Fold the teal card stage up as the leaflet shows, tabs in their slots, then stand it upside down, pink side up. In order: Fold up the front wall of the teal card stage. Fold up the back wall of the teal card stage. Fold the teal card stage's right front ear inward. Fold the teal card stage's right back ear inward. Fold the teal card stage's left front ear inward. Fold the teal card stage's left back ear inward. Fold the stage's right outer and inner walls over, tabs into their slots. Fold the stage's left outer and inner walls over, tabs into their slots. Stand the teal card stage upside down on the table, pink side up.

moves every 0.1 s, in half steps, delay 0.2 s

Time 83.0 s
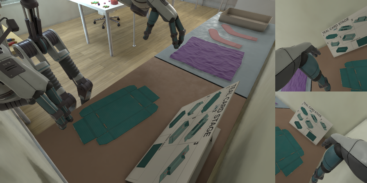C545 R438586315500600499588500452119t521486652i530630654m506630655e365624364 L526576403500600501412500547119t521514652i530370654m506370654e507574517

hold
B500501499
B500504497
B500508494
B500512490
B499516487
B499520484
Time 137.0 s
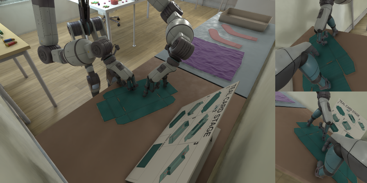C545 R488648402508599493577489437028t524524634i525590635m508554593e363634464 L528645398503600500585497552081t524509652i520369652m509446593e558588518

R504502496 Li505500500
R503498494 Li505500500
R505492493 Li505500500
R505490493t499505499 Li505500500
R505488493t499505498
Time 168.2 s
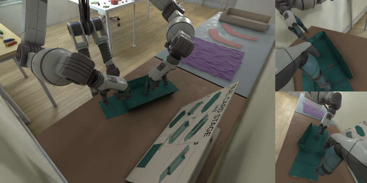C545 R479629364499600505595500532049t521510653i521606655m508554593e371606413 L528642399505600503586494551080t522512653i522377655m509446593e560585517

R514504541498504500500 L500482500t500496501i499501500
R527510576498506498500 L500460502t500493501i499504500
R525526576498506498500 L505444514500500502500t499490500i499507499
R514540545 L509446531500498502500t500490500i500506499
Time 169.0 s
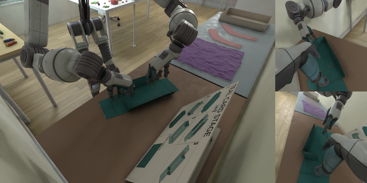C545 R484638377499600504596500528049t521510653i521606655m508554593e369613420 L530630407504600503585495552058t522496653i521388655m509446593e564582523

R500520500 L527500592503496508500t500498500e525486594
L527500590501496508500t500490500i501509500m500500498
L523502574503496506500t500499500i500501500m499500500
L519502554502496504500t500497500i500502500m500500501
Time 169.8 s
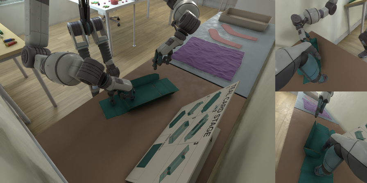C545 R484644376500600503596499528050t521510653i521606655m508554593e369614423 L537628434497600504582500557047t522488653i522395655m509446593e571577554

Rt501500500i500499500
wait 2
L502498496
hold
L500500498
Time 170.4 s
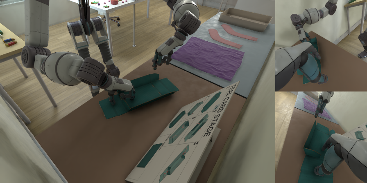C545 R484644376500600503596500528050t521510653i522606655m508554593e369614422 L537629434497600504582500557049t522489653i522394655m509445593e571578554

hold
hold
L509522513500498500500
L516546525500494500500
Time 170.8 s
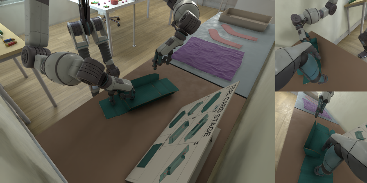C545 R484644376500600503596499528050t521510653i521606655m508554593e369614422 L537628434497600504582500557049t522489653i522394655m509445593e571578554

L516558521
L514550499
Rt501501500i500499500 L519532470
L527514447
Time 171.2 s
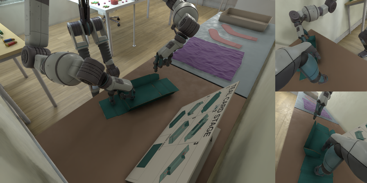C545 R484644376500600503596500528050t521510653i521606655m508554593e369614422 L540636438497600504581500559049t522489653i522394655m509445593e571579558

L519502430
L503500427
L473502432i499500499e488508435
Rt501501500 L450500442e487508445
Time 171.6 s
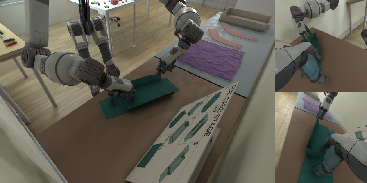C545 R484644376500600503596499528050t521510653i521606655m508554593e369614422 L544639429497600504581500559049t522489653i522394655m509446593e569582549

L434504458e486512461
L429508475
L437510490
L450510499
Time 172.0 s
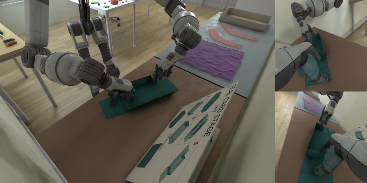C545 R484644376500600503596499528050t521510653i521606654m508554593e369614422 L536640417497600505581500559049t522489653i521395654m509445593e566584537

Rt501502500 L470506503
L490500503i500499501
L520486504
L549474507
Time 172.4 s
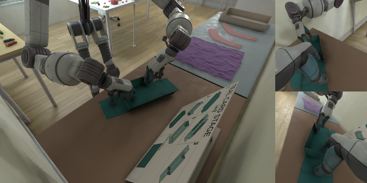C545 R484644376500600503596499528050t521510653i521606654m508554593e369614422 L525642416498600504581499559049t522489653i521395654m509445593e564587536

L577462507500500502500i501501500
L591460501
L586466480
Rt501502501 L570478457
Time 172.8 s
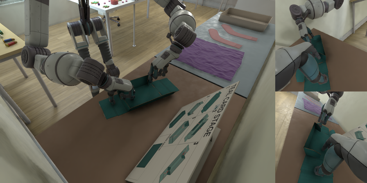C545 R484644376500600503596499528050t521510653i521606654m508554593e369614422 L533637418497600504581500559049t522489653i521394655m509445593e566584538

L561484440e498480438
L560488436e498476432
L565492427
L564500417
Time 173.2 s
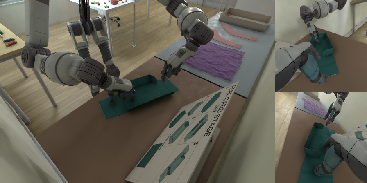C545 R484644376500600503596500528049t521510653i521606654m508554593e369614422 L549631411496600504581501559049t522489653i522394655m509445593e567580531

L551516425
L533534445
L516548476500500496500
Ri500498501 L504550502
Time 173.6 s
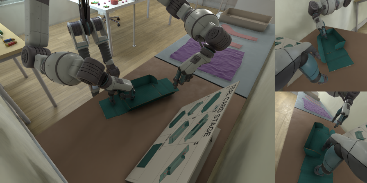C545 R484644376499600503596500528049t521510654i521606654m508554593e369614422 L561631396495600504581501559049t522489653i522394655m509445593e564575513

Rt501501500 L487536531
L473516551
Rt500502500i500498500 L459502554e521514572
Rt500508500i501492500m500500497 L444502544
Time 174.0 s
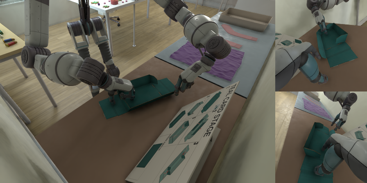C545 R484644376500600503596499528049t522510654i521605655m508554593e369614422 L563639395497600504581500559049t522489653i522394655m509445593e561578511

Rt501515499i502486499m500499496 L431502517
Rt501517499i502484499m500500496 L425502489
Rt501511499i501491499m500500496 L428506465
Rt500503500i500501500m500500496 L439510454
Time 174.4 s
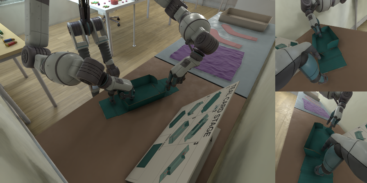C545 R484644377500600503596499528044t521513653i522600655m509554590e369614422 L552639404498600504581500559049t522489653i522395655m509445593e564581523

Rt500498500i499506500m500500496 L457510452
Rt499495500i499508500m500500496 L472510458i499500499
Rt499493500i499508500m500500497 L485508471
Rt499493501i499507501m500501499 L497502486i499499500
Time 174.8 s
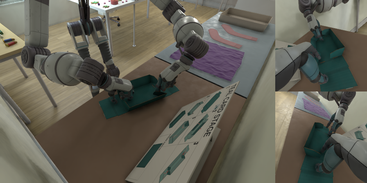C545 R484644376500600503596499528032t522521653i523593654m509554585e369614422 L539641396497600504581500559049t522489653i522395655m509445593e560584516

Rt499493501i499506501m500500502 L512484503e511486505
Rm500500504 L522464516i500499500
Rt499493500i500504500m500500504 L516444521
Rm500500504 L502438520500498502500
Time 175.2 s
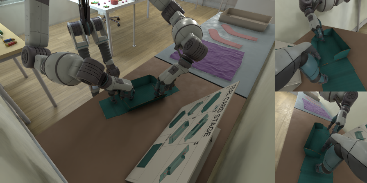C545 R484644377500600503596499528038t522519653i522600655m509555583e369614423 L538641393497600504581500559049t522489653i521394654m509445593e559584513

Rm500500503 L491442515500488504500
Rt500498500 L491452511498478504500
R498512500i500501500m500500502 L493476507498482504500
L498492502
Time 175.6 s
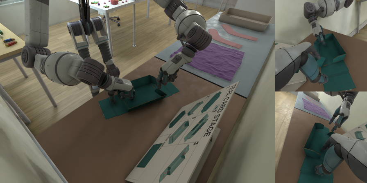C545 R484644376500600503596499528045t521513653i522604655m509554589e369614423 L539628397496600504579501561049t522489653i521394654m509445593e563580518

L500502498500498502500
Rm500500501
hold
hold
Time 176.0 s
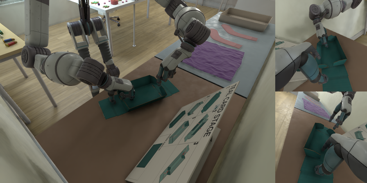C545 R484644377500600503596499528046t521513653i522604655m509554590e369614423 L538625398494600502574503568049t522489653i521394654m509445593e564580522

hold
Lt500507501i501491499m499499506
Lt499523498i503478495m498486527
Lt498538490i506459484m497444545
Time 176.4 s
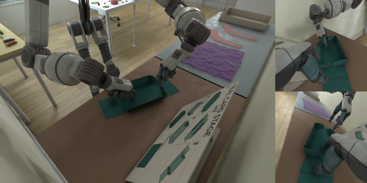C545 R484644376500600503596499528046t521513653i522604655m508554591e369614423 L538625398494600502574503568050t522490653i521394654m509445593e564580522

Lt501544479i507462482m498412534
Lt501529483m499420510
Lt499517486i503486490m500455494
Lt499510490m500480493
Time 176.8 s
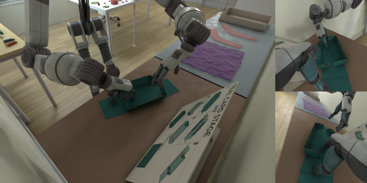C545 R484644376500600503596499528046t521513653i522604655m508554591e369614423 L538625398494600502574503568119t522531642i528350638m506375642e564580522

Lm500489495
hold
Lt500498501i500502502m500500502
L496502498500492502500t500495504i500505505m500504505
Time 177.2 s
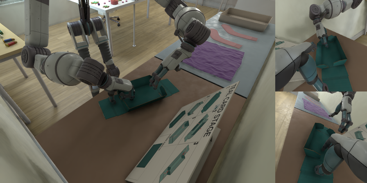C545 R484644376500600503596499528046t521513653i522604655m508554591e369614423 L538625398494600502574503568119t521544630i529341631m505341633e564580522

L492502499498482502500t500495504m500505505
L486502501496474504500t500495505i500505505m500505505
L482502502497468506500t500496505m500503502e506510538
L480504502497464506500t500496502i500503502m500503501
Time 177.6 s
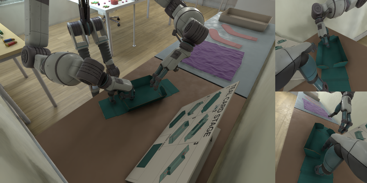C545 R484644376500600503596499528046t522513653i522604655m508554591e369614423 L537625397493600501568504573119t521540634i529345635m505345637e564581523

L480504502497462506500t501500500m500501500
L480504502495462507500t500499500i500502501m500501500
L482500500495464507500t500495503i500504502m500502501
L478502500495464507500t500491505i500507503m500504501
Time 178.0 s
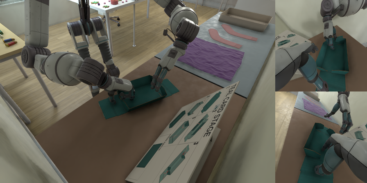C545 R484644376500600503596499528046t521513653i522604655m508554591e369614423 L533626398489599497546508588119t522537637i529349638m505348639e565583531

L478504502495464507500t500493504i500505503
L478504502495464507500t500505498i501495498m500498499
L480504502497464506500t500508497m500496499
L478504502497464506500
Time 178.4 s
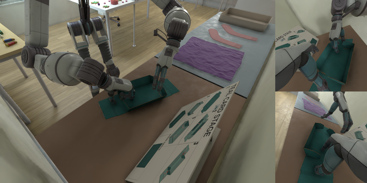C545 R484644376500600503596499528046t521513653i522604655m508554591e369614423 L528626398486599490522513597119t522529641i529355641m505351640e563588538

L478504502497464506500
L478504500495464507500
L476504500497464506500e465542511
L476504502497464506500e463542508
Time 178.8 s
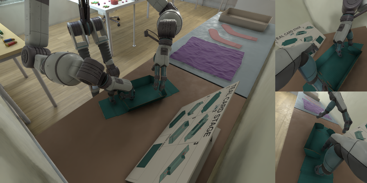C545 R484644376500600503596499528046t521513653i522604655m508554591e369614423 L524626398485597484495516599119t521537638i530348638m505348639e559595542

L478502502497464506500
L478508500497464506500
L480512500496466504500
L482524500498472502500
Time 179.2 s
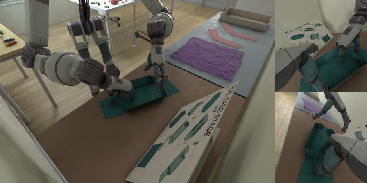C545 R484644377500600503596499528046t521513653i522604655m508554591e369614423 L520626398485596477469518593119t521537638i530348638m505348639e551604544

L486538501498480502500
L494544499500488500500
L499542494500496500500
L508528481
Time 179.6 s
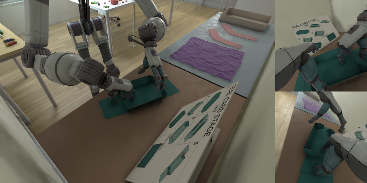C545 R484644376500600503596499528046t521513653i522604655m508554591e369614423 L517631399487595472452519586119t521537638i530348638m505348639e541613544

L515518468e504494476
L516512460504502502500
R500508500 L515518464511504505500
R510492503e512502501 L508526475517504508500t500498501
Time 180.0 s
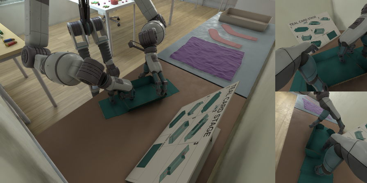C545 R484644377500600503596499528046t521513653i521604655m508554591e369614423 L518636394487595472451518585119t522538637i530348638m505348639e539614543

R519476506500498500500e522500496 L503532488517504508500
R516474504500498500500t500498500i500502500m500500502 L500522496511504505500
Ri500501500 L500506500
R500498502 Lt499498501
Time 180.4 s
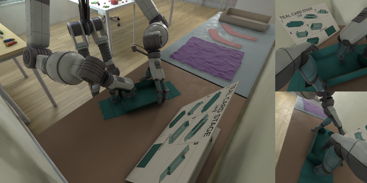C545 R486641377500600503596499529047t521512653i522605655m508554591e371614423 L520641390481597484453506588119t522538637i530347638m506347639e541611535

L498502500500500500500i499501500
Li499501501
Lt500499501
L500504500i500501501
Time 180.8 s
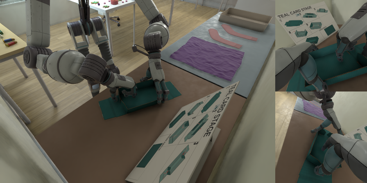C545 R487640377500600503596499529049t521511653i521605655m508554593e372614422 L519641390481597484454505589119t521536638i530348638m506347639e541611534

R500500498 Li500502501
L500504500
hold
hold
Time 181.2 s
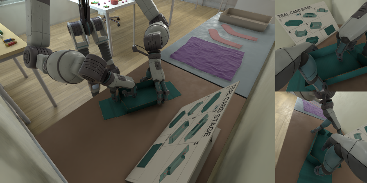C545 R487640377500600503596499529049t521511653i521605655m508554593e372614422 L519641390481597484454505589119t521536639i530348638m506347639e541611534

R500502500
R500488500t500503497i500498498 L498500504t500501499m500503503
R498462498500502500500t501507490i500494492 L497498508498500498500m500507506
R493446495500510500500t502511483i501492487 L495496513m500510508
R487454491500518500500t503509484i503491484 L495494515498498498500m500511508
R479474486500526500500t502505490i502497492 L494492517496498498500
